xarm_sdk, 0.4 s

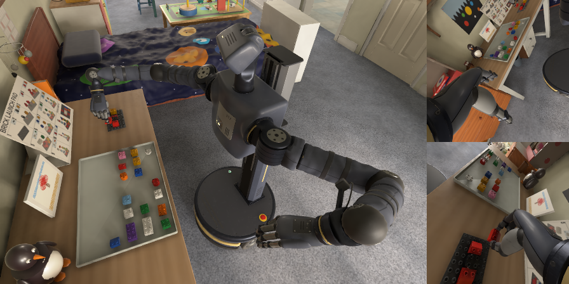R 533 -470 84, 0 0 -100, 28 96 0, 14, tips 15 26 124, 15 66 125, 6 45 63, -10 42 56, -22 41 51. L 222 470 284, 0 0 -100, -71 70 0, 96, tips 15 12 123, 21 -106 124, 4 -106 125, -13 -107 122, -28 -104 102. Base. Camera 499 571 902, -33 -58 -74, -88 48 2
right.set_servo_cartesian([533.3, -469.9, 84.0, 179.9, 0.1, 163.5])
right.set_gripper_position(126)
right.move_thumb(15.0, 25.9, 123.9)
right.move_index(14.9, 65.6, 125.2)
right.move_middle(6.4, 44.5, 62.7)
right.move_ring(-9.9, 42.4, 56.1)
right.move_little(-21.6, 41.5, 51.1)
left.set_servo_cartesian([222.2, 469.8, 284.1, -179.7, 0.0, -134.8])
left.set_gripper_position(850)
left.move_thumb(15.1, 12.0, 123.1)
left.move_index(21.1, -105.7, 124.2)
left.move_middle(4.0, -106.2, 125.3)
left.move_ring(-12.5, -106.9, 121.6)
left.move_little(-28.1, -104.4, 102.2)
base.move(0.0, 0.0, 0.0)

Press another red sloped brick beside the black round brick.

right.set_servo_cartesian([535.9, -530.6, 60.5, 180.5, 0.2, 172.7])
right.set_gripper_position(2)
right.move_thumb(18.9, 60.5, 109.9)
right.move_index(21.8, 30.6, 109.2)
right.move_middle(6.4, 44.6, 62.6)
right.move_ring(-10.4, 41.9, 56.6)
right.move_little(-20.9, 40.6, 51.8)
left.set_servo_cartesian([222.4, 469.9, 284.0, -179.8, 0.0, -134.8])
